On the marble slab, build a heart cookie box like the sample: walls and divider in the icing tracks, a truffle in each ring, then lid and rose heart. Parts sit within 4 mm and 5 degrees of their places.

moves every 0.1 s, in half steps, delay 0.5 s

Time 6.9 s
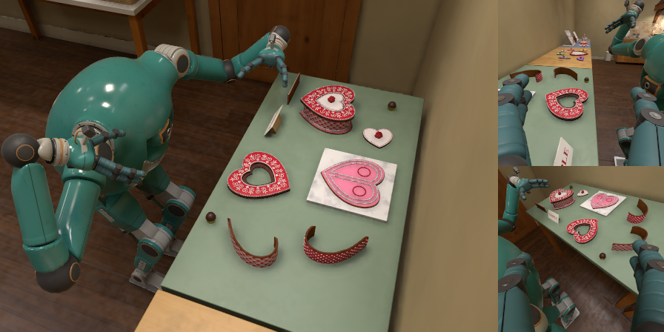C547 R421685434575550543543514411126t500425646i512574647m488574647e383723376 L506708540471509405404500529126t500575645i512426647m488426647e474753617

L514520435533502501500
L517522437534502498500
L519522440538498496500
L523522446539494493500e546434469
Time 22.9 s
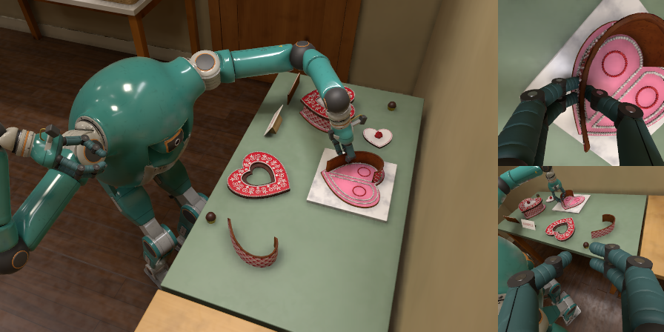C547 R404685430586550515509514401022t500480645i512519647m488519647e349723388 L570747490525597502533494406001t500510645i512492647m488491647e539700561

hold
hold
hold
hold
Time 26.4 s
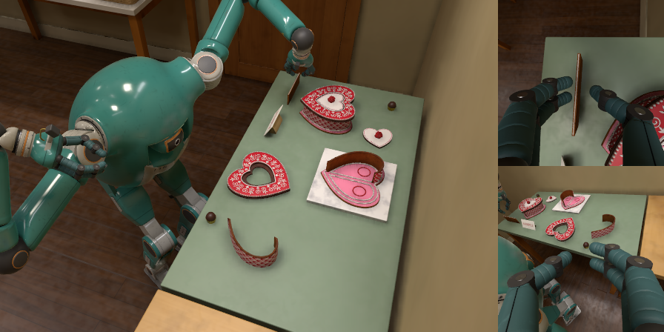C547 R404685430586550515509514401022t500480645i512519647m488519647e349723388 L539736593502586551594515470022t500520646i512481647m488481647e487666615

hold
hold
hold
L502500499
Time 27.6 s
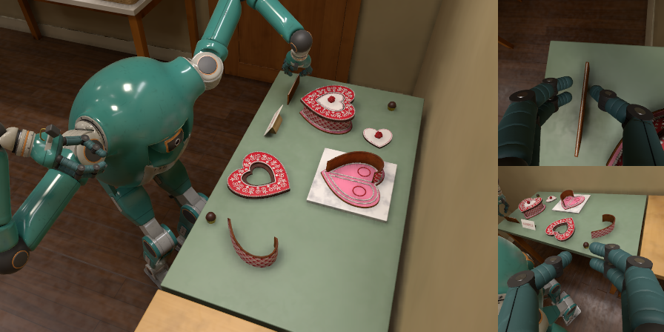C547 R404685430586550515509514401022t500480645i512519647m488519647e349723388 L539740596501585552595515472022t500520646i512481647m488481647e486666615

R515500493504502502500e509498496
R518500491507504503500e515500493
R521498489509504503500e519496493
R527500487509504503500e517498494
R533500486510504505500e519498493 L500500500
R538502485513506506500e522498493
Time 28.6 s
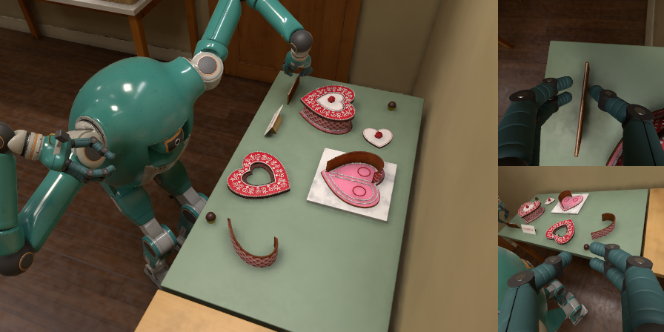C547 R412685426584552517505523403022t500480645i512519647m488519647e354723386 L539740596501585552595515472022t500520646i512481647m488481647e486666615

R558512484514510510500e535494492
R562514486512512511500e537492491
R566520488510512512500e537492491
R567522490510512512500e540492491
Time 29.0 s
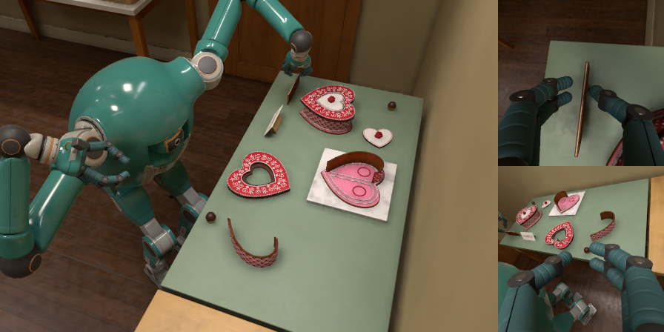C547 R422685423582555517498533406022t500480645i512519647m488519647e359722385 L539740596501585552595515472022t500520646i512481647m488481647e486666615

R568526492509514513500e542492492
R568530492506514513500e542488495
R568532494504514514500e537484495
R567536497503514515500e540484496
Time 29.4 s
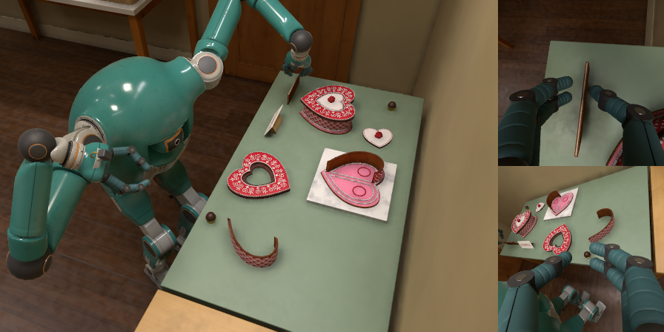C547 R433688420578560517488540409022t500480645i512519647m488519647e365721383 L539740596501585552595515472022t500520646i512481647m488481647e487666615

R565538498500516514500e543484496
R563542498499516513500e539486498
R560544497496516512500e535482499
R557544499493516512500e535480499
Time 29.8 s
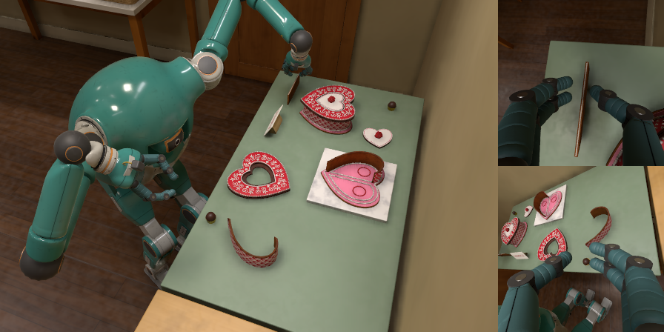C547 R450695417572568512473544414022t500480645i512519647m488519647e376717381 L539740596501585552595515472022t500520646i512481647m488481647e486666615

R552546500493516512500e536480501
R548546497490514511500e534480502
R544544495489514509500e530480502
R539542494488514508500e528480503
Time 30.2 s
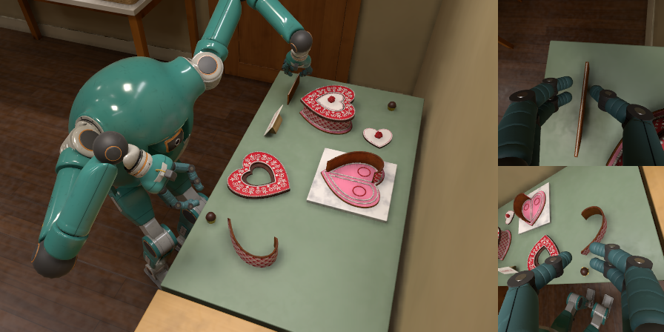C547 R462703416566575505460540417022t500480645i512519647m488519647e383715381 L539740596501585552595515472022t500520646i512481647m488481647e487666615

R533542493488514508500e529480505
R531542492485512507500e527478504
R528538492486512504500e521480503
R522534490486510504500e518484502
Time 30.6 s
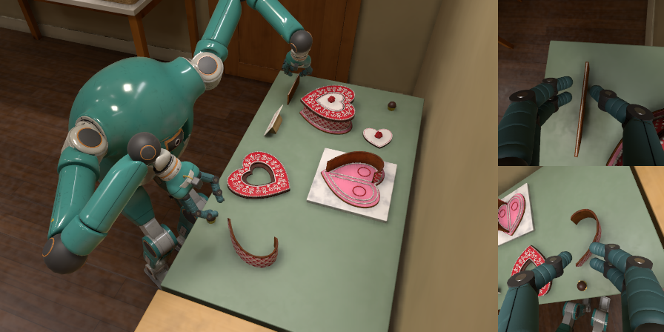C547 R473713415559580492448531421022t500480645i512519647m488519647e391710381 L539740596501585552595515472022t500520646i512481647m488481647e486666615

R518532488486510504500e519482504
R516528487488508503500e518484505
R514524489489508502500e515484505
R512520490489506502500e515486505
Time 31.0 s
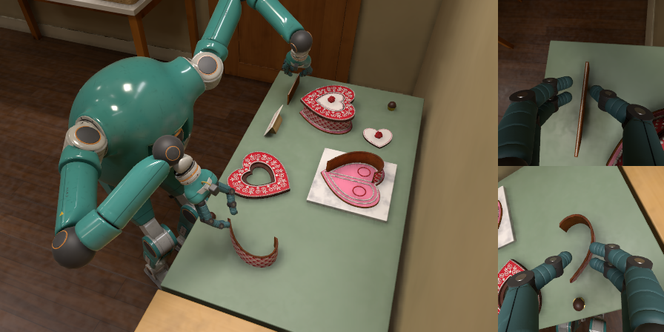C547 R481723413553582477437520425022t500480645i512519647m488519647e398705382 L539740596501585552595515472022t500520646i512481647m488481647e486666615

R508518490488504500500e509486503
R506516491491504501500e506488501
R505510492493504500500e506494501
R504508495496502500500e507496503
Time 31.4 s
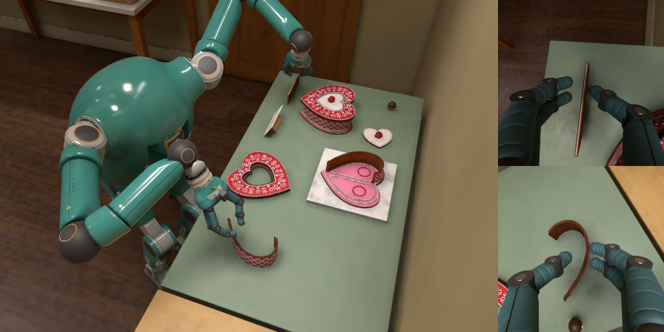C547 R485729410549581466432511428022t500480645i512519647m488519647e402701383 L539740596501585552595515472022t500520646i512481647m488481647e486666615

R502506496496502500500e503494501
hold
hold
R500500500
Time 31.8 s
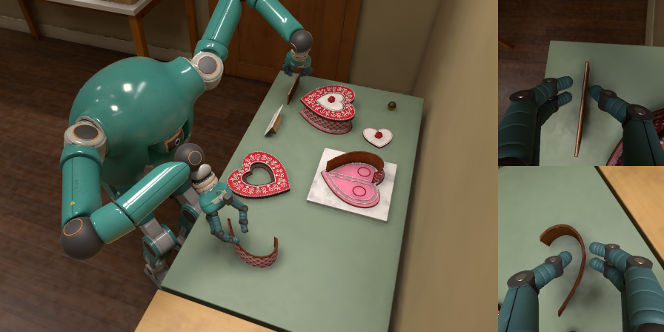C547 R486732408547578460429506429022t500480645i512519647m488519647e403699383 L539740596501585552595515472022t500520646i512481647m488481647e486666615

hold
hold
R502516496
R504534495
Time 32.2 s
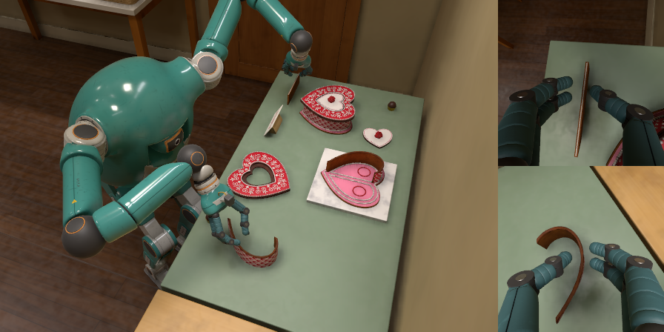C547 R487733407547577457429504430022t500480645i512519647m488519647e404698383 L539740596501585552595515472022t500520646i512481647m488481647e486666615

R506546494501502502500
R504550495
R503550498
R501548502
R500542500
R500534500
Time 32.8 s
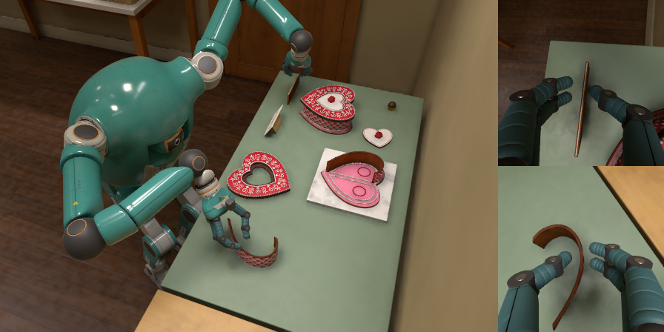C547 R488739406546578457428504431022t500480645i512519647m488519647e404702383 L539740596501585552595515472022t500520646i512481647m488481647e486666615

R500518500
hold
hold
Rt500504500i500495500m500495500
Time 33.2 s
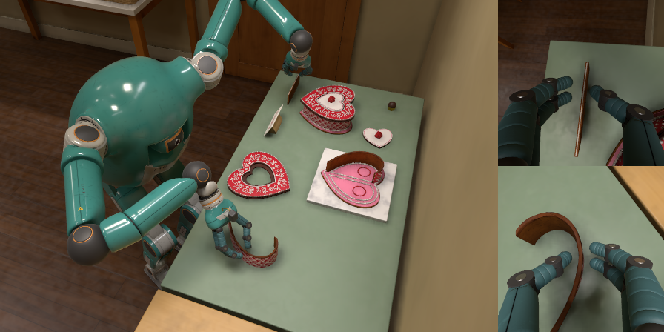C547 R488748406545578457428504431022t500480645i512519647m488519647e405706383 L539740596501585552595515472022t500520646i512481647m488481647e486666615

R500500500i500494500m500494500
Rt500504501i500494500m500494500
Rt500504500i500494499m500494499
Rt500505500i500494500m500494500
Rt500506500i500495500m500495500
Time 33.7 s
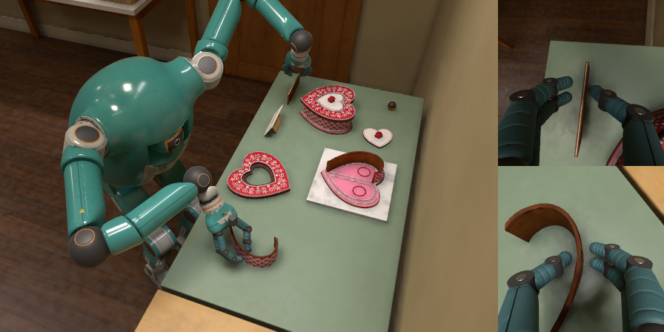C547 R488751405545578457428504431021t500480645i512518647m488518647e404709383 L539740596501585552595515472022t500520646i512481647m488481647e486666615

Rt500505500i500495500m500495500
Rt500505500i500495500m500495500
Rt500503499i500497499m500497499
Rt500506496i500495497m500495497
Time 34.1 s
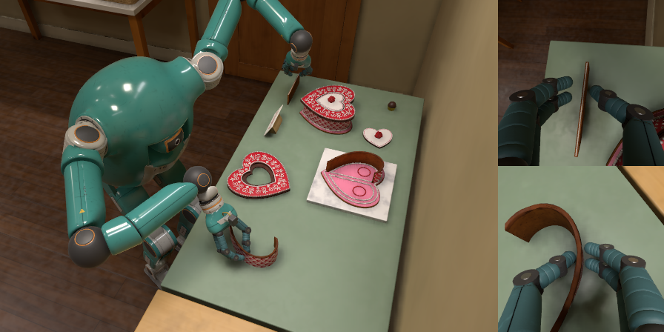C547 R488751405545578457428504431009t500485646i512512647m488512647e404709383 L539740596501585552595515472022t500520646i512481647m488481647e486666615

Rt500510495i500493496m500493496
Rt500510495
R500496500i500493497m500493497
R500476500
R504452502
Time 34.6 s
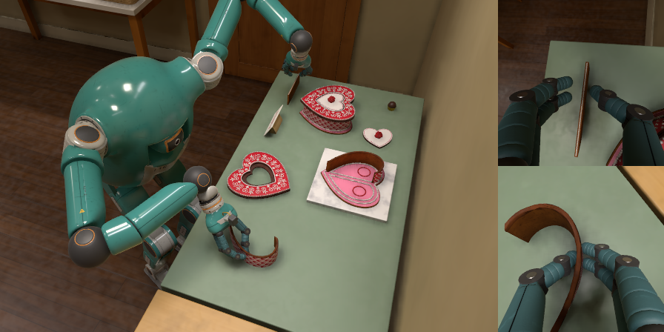C547 R488751405545578457428504431001t500489646i512507647m488507647e404709383 L539740596501585552595515472022t500520646i512481647m488481647e486666615

R518428510
R535418518
R558432534502496499500
R578458547501494497500e580478536
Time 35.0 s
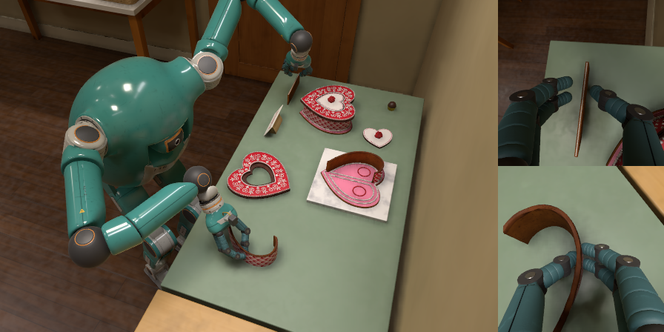C547 R488749405545578457428504431000t500490645i512507646m488507646e404708383 L539740595501585552595515472022t500520646i512481647m488481647e486666615

R590482554501494497500e589490545
R593496559e587498551
R593504559501494497500e585504557
R595506558501494497500e577502560
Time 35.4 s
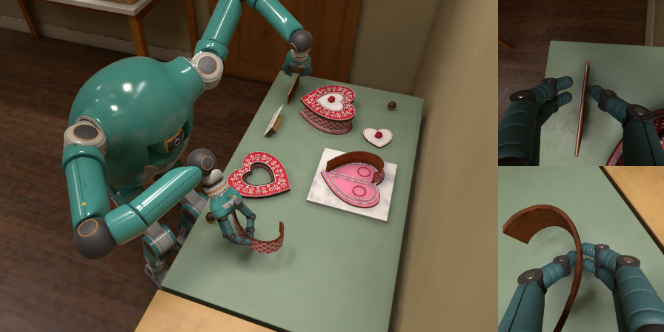C547 R493735408546578457428504431000t500490645i512507646m488507646e409702385 L539740596501585552595515472022t500520646i512481647m488481647e486666615

R592508557502494499500
R592506557501494497500
R593508556501494497500
R595506558501492497500
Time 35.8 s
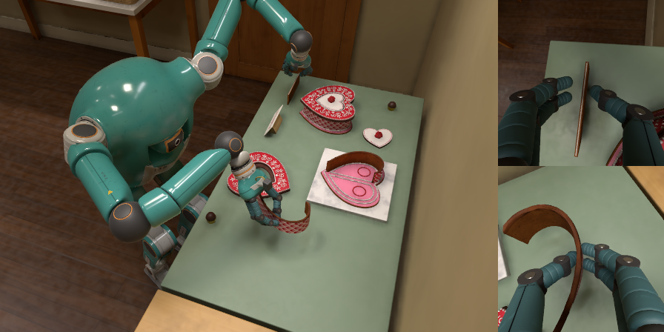C547 R513732420548578460431505428000t500490645i512507646m488507646e427700394 L539740596501585552595515472022t500520646i512481647m488481647e486666615

R595506558501492497500
R592506557501494497500
R589508552501494497500
R582510549501494497500
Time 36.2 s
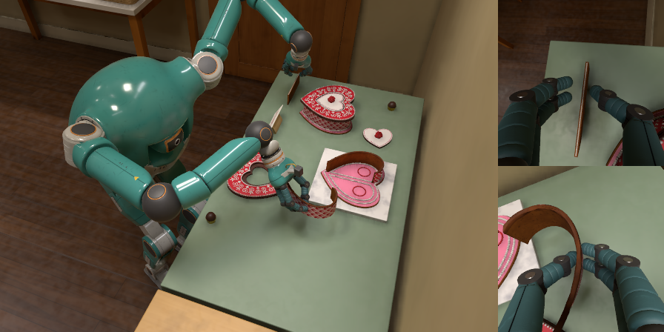C547 R535734434550578463434506425000t500490645i512507646m488507646e447700412 L539740596501585552595515472022t500520646i512481647m488481647e487666615

R558520534
R531532518
R512526504
R504510502499498498500
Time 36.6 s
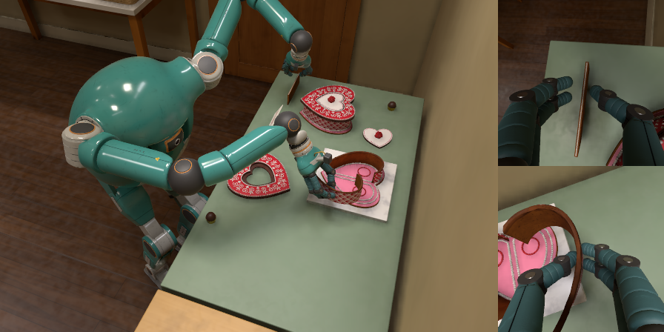C547 R553735445552578466437507422000t500490645i512507646m488507646e456699427 L539740596501585552595515472022t500520646i512481647m488481647e487666615

hold
hold
R507504503500506500500 L498508494500498500500
R515510509499512503500 L495518489
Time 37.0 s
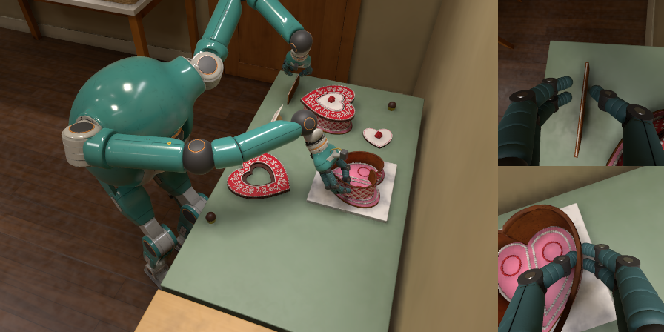C547 R563740452553578467439508421000t500490645i512507646m488507646e462701446 L539740596501585552595515472022t500520646i512481647m488481647e487666615

R517512515498512504500 L495524489
R509514511 L496532493e518512495
R502514503 L498542497e519512497
R501514497500502500500 L501542497e518510495
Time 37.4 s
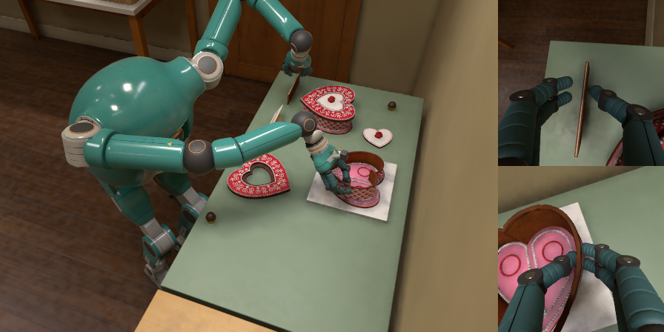C547 R564741452554577466439508421000t500490645i512507646m488507646e462701446 L539740595501585552595515472022t500520646i512481647m488481647e486666615

R502512499 L500536500
R501508502 L500522500
R501504497500498500500 L500508500
R501504497
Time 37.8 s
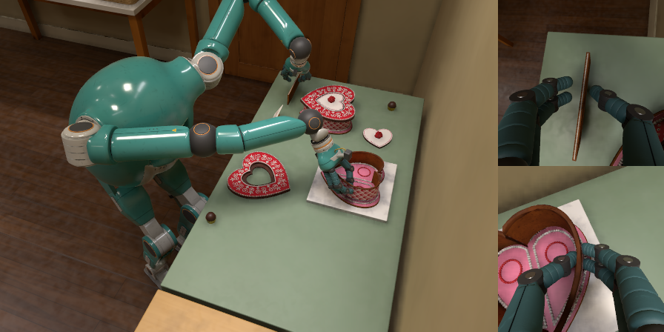C547 R566743454550578462434506425000t500490645i512507646m488507646e463701462 L538746594501585552595516473022t500520646i512481647m488481647e490667615

hold
hold
R498494501496500500500
R497488502493500500500
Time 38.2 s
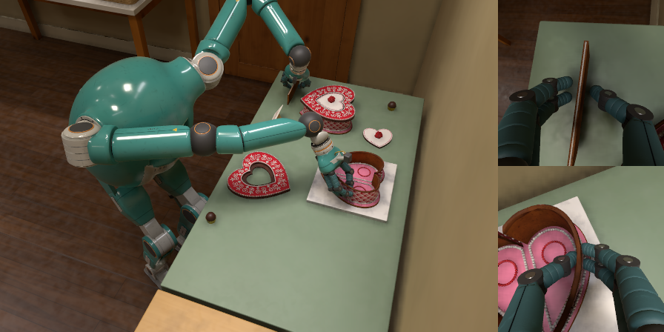C547 R566746454550578462434506425000t500490645i512507646m488507646e463703464 L538752593501585552595515473022t500520646i512481647m488481647e493668614

hold
R500500500
R501508502
R501510502
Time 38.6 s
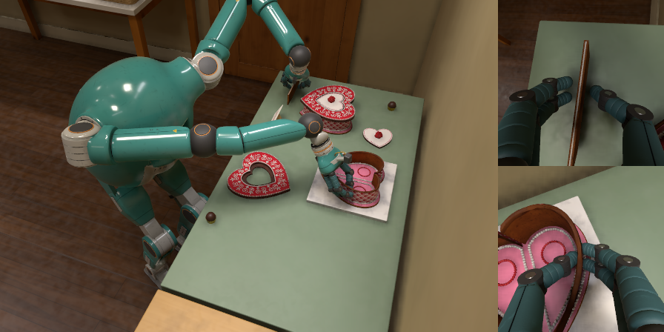C547 R566746453550578462434506425000t500490645i512507646m488507646e463703464 L538752593501585552595515473022t500520646i512481647m488481647e493668614

R502508499500498500500
R503506498
hold
hold
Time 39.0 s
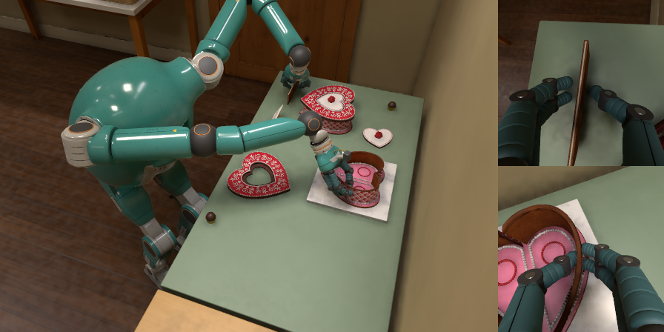C547 R566745454550577460434503425000t500490645i512507646m488507646e463703463 L538752593501585552595515473022t500520646i512481647m488481647e493668614

hold
Rt500505499i500497499m500496499 Lt500494500i500505500m500506500
Rt500499500i500499500m500499500
Rt500498500i500501500m500501500 Lt500494500i500505500m500506500
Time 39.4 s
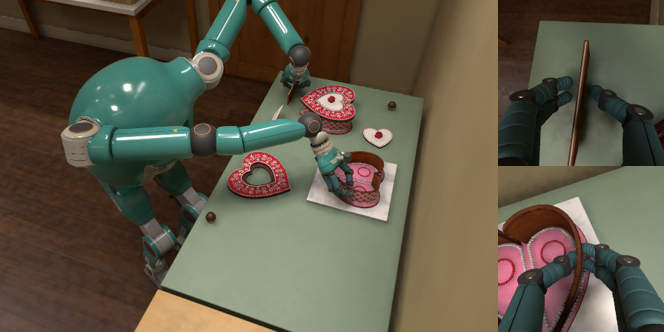C547 R566746454550577460435503424000t500490645i512507646m488507646e463703465 L538752593501585552595515473022t500520646i512481647m488481647e493668614

Rt500497500i500503500m500503500 Lt500494500i500505500m500506500
Rt500497500i500504500m500504500 Lt500494500i500505500m500506500
Rt500492500i500509500m500509500 Lt500494500i500505500m500506500
Rt500487500i500515500m500515500 Lt500497500i500505500m500506500
Rt500490500 Lt500497499i500502499m500503499
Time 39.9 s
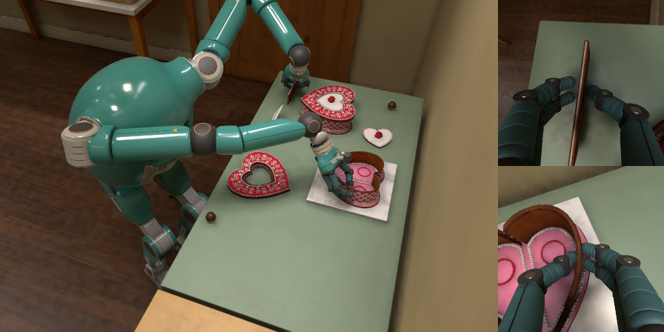C547 R566746454550577460435503424002t500489645i512508647m488508647e463703465 L538752593501585552595515473013t500515646i512485647m488485647e493668614

R500500500t500494500 Lt500493497i500504498m500505497
Lt500490495i500506497m500507496
Lt500489495i500507497m500508496
Lt500489495i500508497m500508497
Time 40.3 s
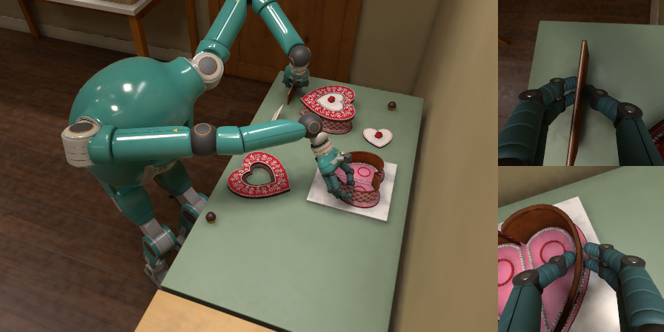C547 R566747453550577461435504424019t500480646i512516647m488517647e463704465 L538752593501585552595515473003t500510647i512490647m488491648e493668614

R500488500 L499488498
R500464500 L499466498
R494448499499498503500 L501450497
R485446495499494506500 L501446494500502500500
